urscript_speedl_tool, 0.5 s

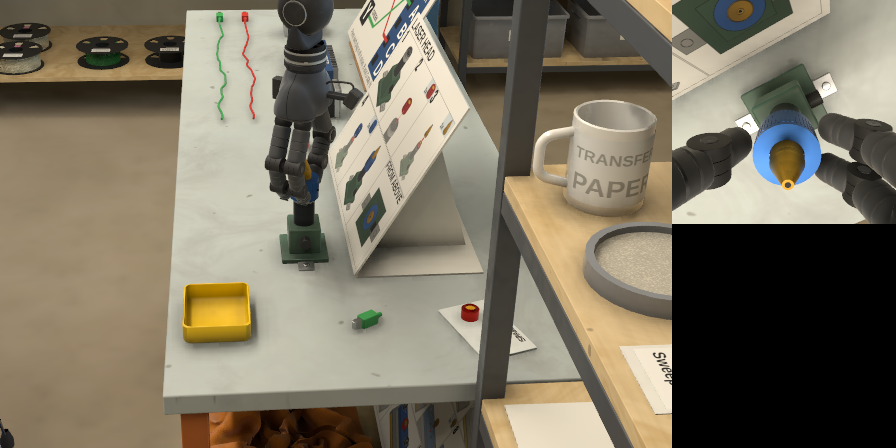R -32 731 1482, 0 100 0, -43 0 -90, 44, tips 0 -34 176, 15 33 178, -15 32 178. Camera 849, 1 48 88, 100 -2 0

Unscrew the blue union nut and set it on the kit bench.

speedl(in_tool([0.003, 0.000, 0.000, 0.00, -0.01, 1.74]), a=5)
rq_move(180)
set_thumb([0.000, 0.000, 0.000])
set_index([0.000, 0.000, 0.000])
set_middle([0.000, 0.000, 0.000])
